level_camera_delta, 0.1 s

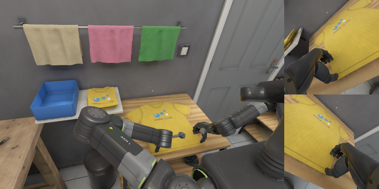R 382 698 572, 0 100 0, -25 0 97, 50, tips 15 14 124, 21 79 125, 4 79 125, -12 80 122, -28 82 109. L 111 699 499, 0 100 0, 25 0 -97, 50, tips 15 -15 124, 21 -79 125, 4 -79 125, -12 -80 122, -27 -82 109. Base. Camera 731, 4 58 81, 100 -6 0

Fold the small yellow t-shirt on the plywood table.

R500506501500500500501t500500500m500500500r500500500l500500500 L499506501500500500499t500500500m500500500r500501500l500499500 B500500500
